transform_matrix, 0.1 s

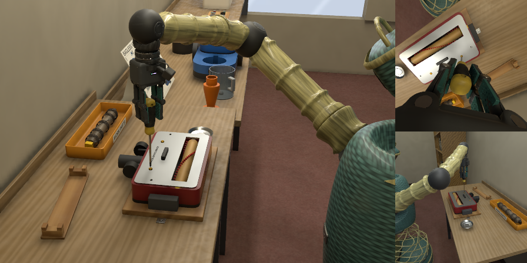R 683 -118 209, 0 1 -100, 74 67 0, 31. Camera 432 1051 744, 9 -89 -44, -99 -11 2
matrix: -0.673 0.740 -0.003 0.683 0.740 0.673 0.006 -0.118 0.006 0.002 -1.000 0.209; gripper: 0.031

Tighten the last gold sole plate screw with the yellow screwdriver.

matrix: -0.929 0.370 -0.006 0.684 0.370 0.929 0.004 -0.118 0.007 0.002 -1.000 0.209; gripper: 0.021
